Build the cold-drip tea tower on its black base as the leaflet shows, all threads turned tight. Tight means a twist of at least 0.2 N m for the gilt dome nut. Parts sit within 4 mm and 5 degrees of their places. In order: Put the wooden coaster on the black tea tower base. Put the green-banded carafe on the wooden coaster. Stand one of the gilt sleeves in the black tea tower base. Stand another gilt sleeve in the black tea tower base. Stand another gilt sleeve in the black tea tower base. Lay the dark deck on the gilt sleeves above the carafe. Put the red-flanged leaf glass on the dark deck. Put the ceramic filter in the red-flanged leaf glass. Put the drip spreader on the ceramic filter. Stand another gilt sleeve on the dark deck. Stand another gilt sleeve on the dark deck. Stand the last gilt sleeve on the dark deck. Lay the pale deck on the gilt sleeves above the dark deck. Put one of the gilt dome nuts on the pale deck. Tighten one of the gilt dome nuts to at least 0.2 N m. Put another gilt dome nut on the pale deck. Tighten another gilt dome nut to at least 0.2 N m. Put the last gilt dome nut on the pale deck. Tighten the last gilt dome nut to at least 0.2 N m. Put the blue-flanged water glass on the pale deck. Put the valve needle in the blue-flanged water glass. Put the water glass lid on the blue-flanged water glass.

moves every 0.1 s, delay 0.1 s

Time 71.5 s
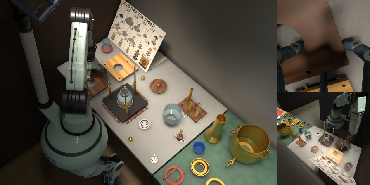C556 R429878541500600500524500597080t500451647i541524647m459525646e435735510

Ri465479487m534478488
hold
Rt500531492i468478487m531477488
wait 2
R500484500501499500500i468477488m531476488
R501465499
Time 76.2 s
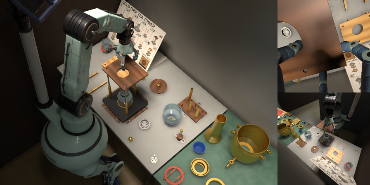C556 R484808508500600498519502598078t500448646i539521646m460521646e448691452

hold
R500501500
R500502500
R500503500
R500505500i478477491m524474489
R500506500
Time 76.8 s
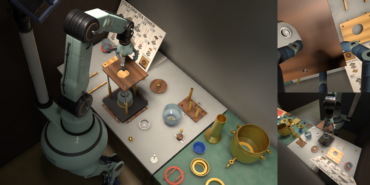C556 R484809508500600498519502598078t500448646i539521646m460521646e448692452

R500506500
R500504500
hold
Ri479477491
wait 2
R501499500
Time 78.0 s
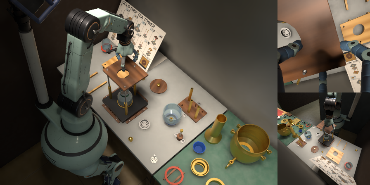C556 R484810508500600497519503598079t500447646i540520646m460520646e449692453

R498500498
R499500497
R500500497
R501500498
R501502499
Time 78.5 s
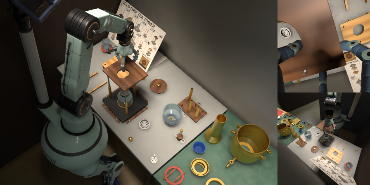C556 R484810508500600497519503598079t500448646i540520646m460521646e449692453

R500503500
hold
hold
R499501500501500500500
hold
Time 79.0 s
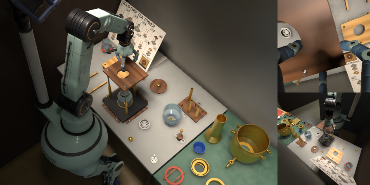C556 R484811508500600496519504598079t500448646i540520646m460520646e449692454

R500500500
R501499500
R502498500
R501498501
R499499502
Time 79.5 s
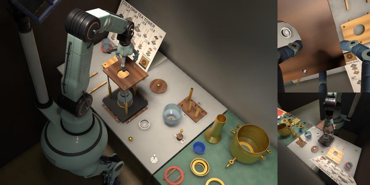C556 R484810508500600497519503598079t500448646i540520646m460520646e449692454

R497499501i479478492m523474489
R497499499
R497499497
R499499497500500500500
R501500496
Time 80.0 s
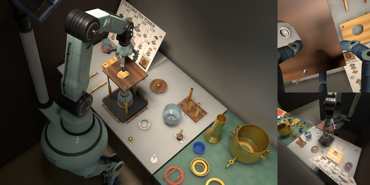C556 R483810508500600498518502598079t500448646i540519646m460520646e448692453

R502500497
R501501499
R500503500
R499502500
hold
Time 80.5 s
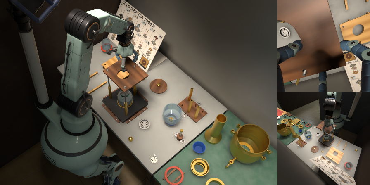C556 R484811508500600498518502598079t500447646i540519646m460520646e449692453

hold
R500512500
R500525500
R500532500
R500535500
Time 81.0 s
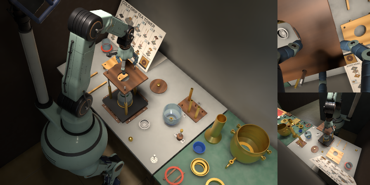C556 R484820508500600498518502598079t500447646i540519646m460520646e452695459

R500537500
R500537500
R500537499
R500534499
R500527499
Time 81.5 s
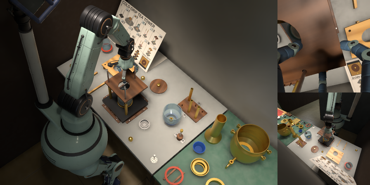C556 R484840508500600498518502598079t500447646i540519646m460520646e461703472

R500517500
R500508500
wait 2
R500500500
Ri480478492
hold
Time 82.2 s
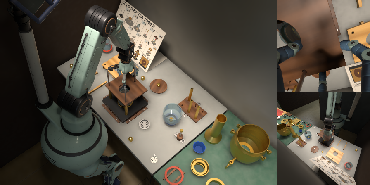C556 R484845508500600498518502598079t500447646i540519646m460520646e463706474

hold
hold
R500500500
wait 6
Rm524475490
Rt500519497i488489497m515488496
R500502500t500502500i499499500m501499500
R500503499t500498500i502501500m498501500
Rt500496500i503502500m496501500
Rt500493500i510506500m490505500
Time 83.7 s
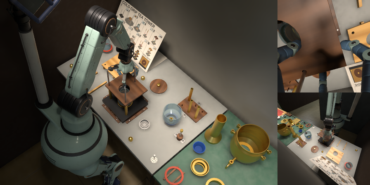C556 R484845508500600498518502598084t500445646i542521646m458522646e463706475

Rt500493500i510508500m490507500
Rt500499500i506507500m494506500
Rt500503500i501503500m499503500
Ri499501500
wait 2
R500499500
R500492500
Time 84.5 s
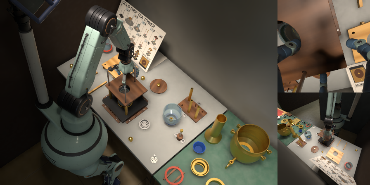C556 R484846508500600498518502598099t500443646i550528646m450528646e463706475

R500478500
R500463500
R500449500
R500440500
R500438500
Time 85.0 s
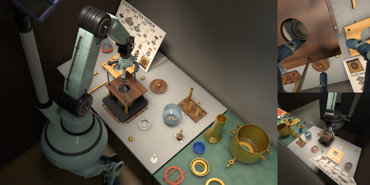C556 R484827508500600498518502598098t500443646i550528646m450528646e454696460

R500438501
R499440503
R498453512500497500500
R496474528500492501500
R495498543499489501500
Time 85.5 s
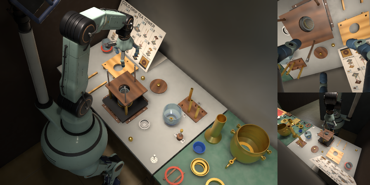C556 R483797512501600499515501599098t500443646i550528646m450528646e446690450

R493518552500487500500
R492531553501487500500
R492537551501488501500
R492539550501489501500
R492541550502489500500
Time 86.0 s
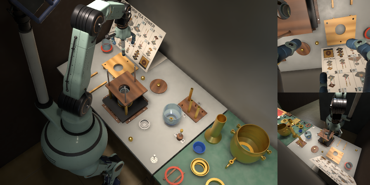C556 R479810539500600498492502600098t500443646i550528646m450528646e453702475

R492540549502489500500
R492540549502488500500
R492540550502489500500
R492540550502490500500
R492540549501490500500
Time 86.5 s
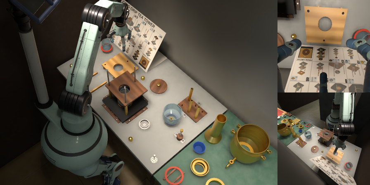C556 R475831566500600499472501596098t500443646i550528646m450528646e455724498

R492539548501490500500
R493536544502491500500
R495529535502493500500
R497519523502495499500
R498509511
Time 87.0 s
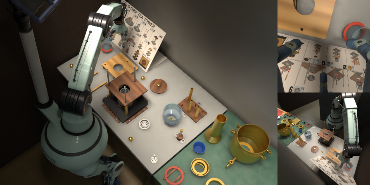C556 R472849588499600499457501590098t500443646i550528646m450528646e454749513

R500502503501500500500
hold
hold
B499502500
B497507500
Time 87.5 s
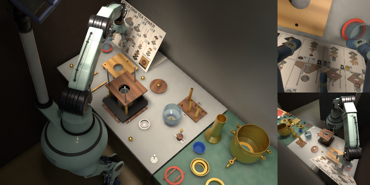C556 R472850590500600500456500590098t500443646i550528646m450528646e454750513

R499500500 B494514500
B491521499
B489527499
B488531499
B487531499
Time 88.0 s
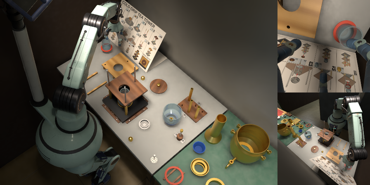C556 R461850594500600500456500590098t500443646i550528646m450528646e442750518

B488529499
B489526500
B491520500
B494513500
hold
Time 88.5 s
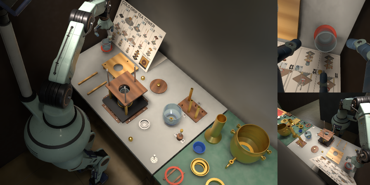C556 R447850599500600500456500590098t500443646i550528646m450528646e429750523

hold
hold
hold
hold
R499499501t500504500i495498500m505498500
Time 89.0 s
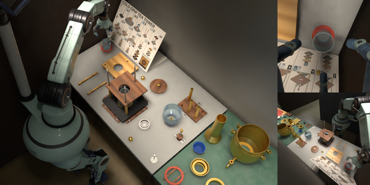C556 R447850599500600500456500590098t500443646i550528646m450528646e429750523

hold
R500500501i496498500
Rt500502500
Rt500505501i491494500m509495500
Rt500501500i500499500m500500501
